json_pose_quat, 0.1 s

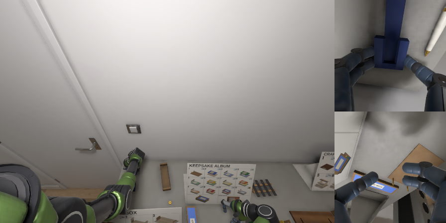R 326 -290 108, -13 22 -97, -68 -73 -7, 36, tips 0 -27 130, 12 26 130, -12 26 131. L 499 369 22, 3 1 -100, -30 95 0, 46, tips 0 31 144, 12 -32 146, -12 -33 146. Base. Camera 115 17 1043, 72 15 -67, 20 -98 0
{"right": {"position": [0.326, -0.290, 0.108], "rotation": [0.078, -0.923, 0.362, 0.102], "gripper": 0.036, "thumb": [0.000, -0.027, 0.130], "index": [0.012, 0.026, 0.130], "middle": [-0.012, 0.026, 0.131]}, "left": {"position": [0.499, 0.369, 0.022], "rotation": [0.018, -0.150, 0.988, 0.002], "gripper": 0.046, "thumb": [0.000, 0.031, 0.144], "index": [0.012, -0.032, 0.146], "middle": [-0.012, -0.033, 0.146]}, "base": [0.000, 0.000, 0.000]}

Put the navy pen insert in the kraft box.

{"right": {"position": [0.326, -0.291, 0.108], "middle": [-0.012, 0.026, 0.130]}, "left": {"position": [0.499, 0.369, 0.024], "gripper": 0.031, "thumb": [0.000, 0.018, 0.141], "index": [0.012, -0.019, 0.144], "middle": [-0.012, -0.020, 0.144]}}
